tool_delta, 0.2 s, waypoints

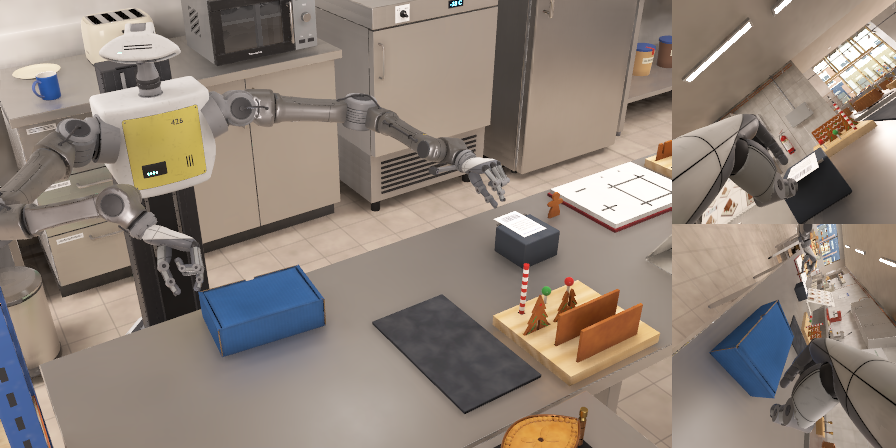R -364 910 1322, 17 82 -54, 95 1 32, 14, tips 15 29 134, 16 72 136, 7 47 80, -11 44 71. L 391 950 1737, 38 66 -64, -34 75 57, 12, tips 15 -30 134, 16 -71 136, 7 -47 80, -11 -43 71. Base. Camera 1897, -2 50 86, 100 4 0

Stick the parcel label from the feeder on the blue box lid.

R500500500500500500501t500500500i500499500m500500500r500500499 L499502502499500500499t500501500i500499500m500500499r500500500 B500500500
